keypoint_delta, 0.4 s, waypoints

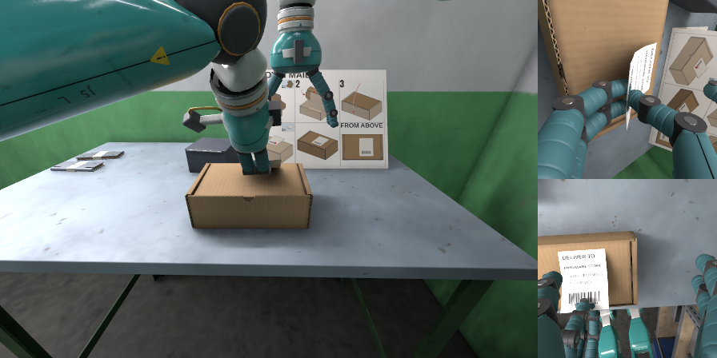R 54 92 428, 6 100 -1, 100 -6 1, 126, tips 0 -75 146, 12 74 146, -12 74 147. L -16 145 346, 9 79 61, 1 -61 79, 0, tips 0 7 145, 12 -5 146, -12 -5 146. Base. Camera 267, 0 47 88, 100 0 0

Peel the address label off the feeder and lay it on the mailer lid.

R509559487499499500499499500t500500500i500500500m500500499 L499515493t500488494i500508496m500508496 B500500500
